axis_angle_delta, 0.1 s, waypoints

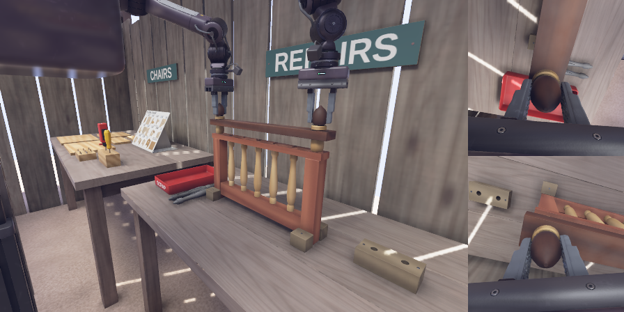R 539 -270 354, 0 0 -100, -26 96 0, 34. L 569 148 355, 0 0 -100, -100 -6 0, 35. Base. Camera -38 -539 406, 68 69 -25, 71 -71 0

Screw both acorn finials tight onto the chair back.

right position: 0.1 0.0 0.0; rotation: 0.00 0.00 -1.00 34.1; gripper: 4.6
left position: 0.0 0.0 0.0; rotation: 0.00 0.00 -1.00 34.0; gripper: 4.6
base: 0.0 0.0 0.0
